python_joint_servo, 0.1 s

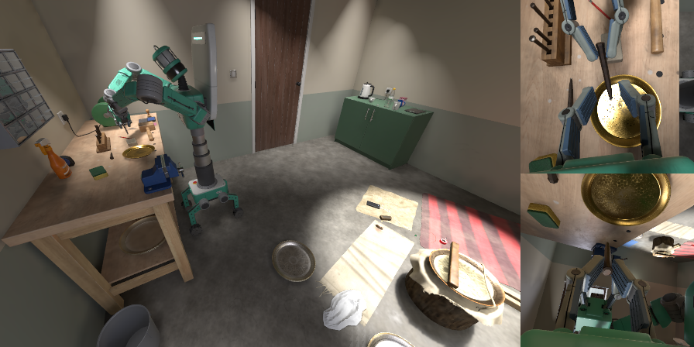R joints 126 25 53 101 -7 -38 105, 468 4 1067, -13 75 -65, -99 -17 0, 11. L joints 133 35 55 115 -46 -34 -23, 457 64 1071, 13 -60 -79, -98 -21 1, 32. Torso joints 290. Base. Camera 301 1504 1515, -42 -71 -57, -86 50 1
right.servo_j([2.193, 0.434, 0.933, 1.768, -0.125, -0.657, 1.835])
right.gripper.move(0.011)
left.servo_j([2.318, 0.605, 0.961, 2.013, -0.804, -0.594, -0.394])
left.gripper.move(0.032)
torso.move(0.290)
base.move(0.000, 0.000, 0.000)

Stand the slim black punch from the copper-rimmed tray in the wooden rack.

right.servo_j([2.259, 0.383, 0.856, 1.714, -0.135, -0.711, 1.910])
right.gripper.move(0.000)
left.servo_j([2.404, 0.568, 0.873, 2.021, -0.783, -0.532, -0.201])
left.gripper.move(0.035)
